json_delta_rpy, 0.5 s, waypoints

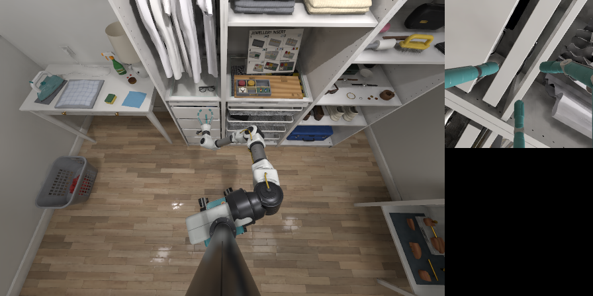R 783 -135 28, 96 -25 -11, 11 -2 99, 64, tips 0 -38 199, 33 19 200, -33 20 200. Base. Camera 42 -25 1027, 37 -12 -92, -33 -95 0

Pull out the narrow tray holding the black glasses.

{"arm": {"position": {"x": 71.9, "y": -27.8, "z": -12.0}, "rotation": {"roll": 0.1, "pitch": -1.6, "yaw": -0.8}, "thumb": {"thumb_x": 0.0, "thumb_y": 0.7, "thumb_z": 0.0}, "index": {"index_x": -0.1, "index_y": 0.0, "index_z": 0.1}, "middle": {"middle_x": 0.1, "middle_y": -0.5, "middle_z": 0.1}}}
